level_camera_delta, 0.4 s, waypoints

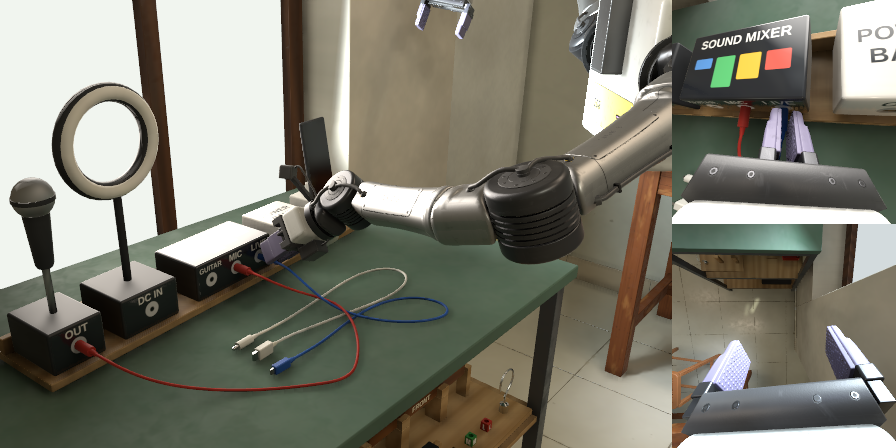R 247 171 1649, -33 90 -29, -83 -13 54, 94. L -104 471 1027, -74 62 25, 58 40 71, 11. Base. Camera 529, 0 38 93, 100 0 0

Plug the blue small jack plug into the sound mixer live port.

R499499502500500500500 L494498503529500481489 B500500500
